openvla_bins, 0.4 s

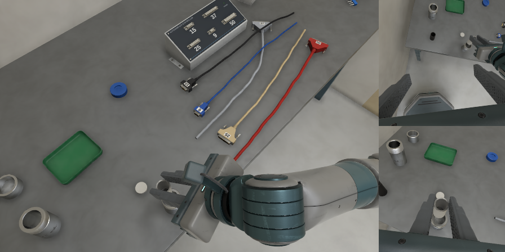R -53 118 535, -60 7 80, 50 -75 44, 29. L -27 245 157, -21 13 97, 46 -86 21, 128. Camera 1475, 0 -50 -86

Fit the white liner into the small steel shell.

134 135 137 128 128 128 1 128 128 128 128 128 128 255
